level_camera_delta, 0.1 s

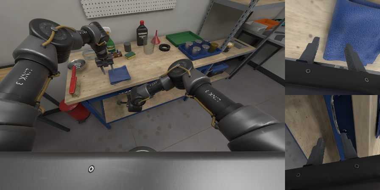R -101 609 423, -27 61 75, -20 -80 57, 35. L -258 488 566, 1 100 0, 94 -1 35, 55. Base. Head 0 54. Camera 1459, 0 81 58, 100 0 0

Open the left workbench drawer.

R466521525506498501501 L501500500 B500500500 E501500
